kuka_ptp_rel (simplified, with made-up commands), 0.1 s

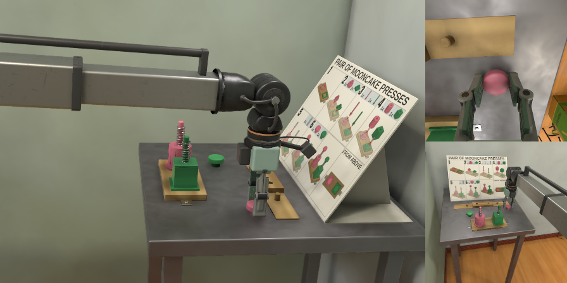R joints -3 87 220 220 0 -87 3, 947 47 23, 0 0 -100, -1 -100 0, 37. Torso joints 624. Camera 664 -943 512, 17 93 -33, 98 -16 7

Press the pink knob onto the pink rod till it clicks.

PTP_REL {A1 0.01, A2 0.11, A3 0.0, A4 0.0, A5 -0.01, A6 -0.11, A7 -0.01}
GRIP(27.3)
